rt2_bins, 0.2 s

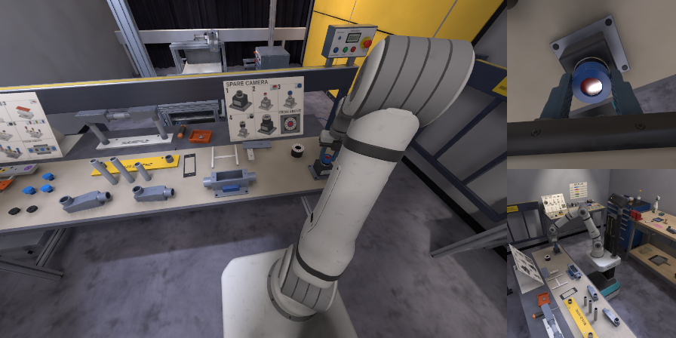R 458 -264 93, 0 0 -100, -35 -94 0, 40. Base. Head -10 48. Camera 1 137 597, 66 -12 -74, -17 -98 0

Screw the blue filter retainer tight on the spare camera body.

0 128 128 128 128 129 126 185 128 128 128 128 128
